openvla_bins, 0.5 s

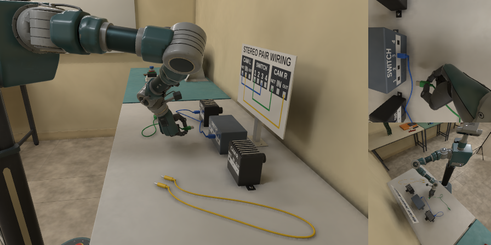R 0 22 1042, 54 11 84, 5 99 -16, 0, tips 28 40 105, 21 59 126, 5 40 64, -10 38 59, -21 38 54. Base. Camera 463, 0 -93 -37

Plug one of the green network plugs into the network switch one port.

144 124 136 140 120 124 0 128 128 128 128 128 128 128 128 128 128 128 128 128 128 128 128 128 128
